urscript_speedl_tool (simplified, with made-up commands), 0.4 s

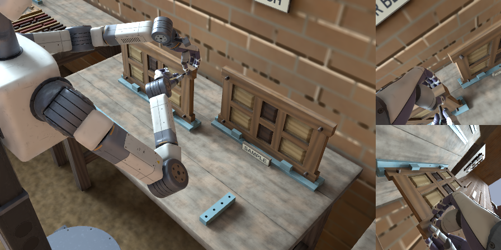R -32 833 1224, 67 11 73, -70 44 57, 8, tips 15 34 124, 25 56 126, 6 59 126, -10 42 56, -22 42 51. L 19 814 1249, 10 99 -10, -72 0 -69, 21, tips 15 -28 125, 21 -65 125, 4 -64 125, -13 -65 121, -27 -64 109. Base. Camera 1098, 0 66 75, 100 -1 0

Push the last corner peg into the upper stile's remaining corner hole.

right: speedl(in_tool([-0.003, -0.002, -0.021, 0.05, 0.11, 0.01]), a=5)
right: rq_move(203)
right: set_thumb([0.000, -0.008, 0.000])
right: set_index([-0.003, 0.015, 0.000])
right: set_middle([0.000, 0.011, 0.000])
right: set_ring([0.001, 0.001, 0.013])
right: set_little([-0.001, -0.004, 0.015])
left: speedl(in_tool([-0.001, 0.000, -0.002, 0.00, 0.00, 0.00]), a=5)
left: rq_move(238)
left: set_thumb([0.000, 0.000, 0.000])
left: set_index([0.000, 0.000, 0.000])
left: set_middle([0.000, 0.000, 0.000])
left: set_ring([0.000, 0.000, 0.000])
left: set_little([0.000, 0.000, 0.000])
set_base([0.000, 0.000, 0.000])
